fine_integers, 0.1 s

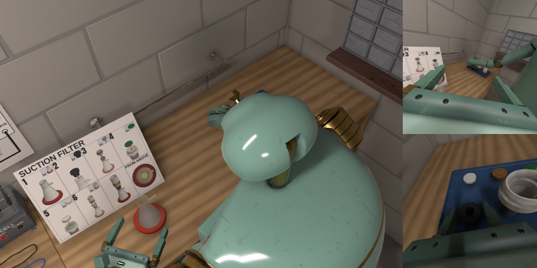R 496 -505 33, 0 -80 -60, -100 -1 0, 57. L 290 176 341, 43 -90 -7, -90 -43 3, 110. Camera -132 327 1187, 47 -43 -77, -73 -68 -7
49591,-50536,3296,16703,-16617,8358,5703,29009,17571,34065,16007,-9779,14673,11000

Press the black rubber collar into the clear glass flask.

49542,-50563,3284,16721,-16641,8335,3603,28996,17562,34073,16004,-9780,14677,11000
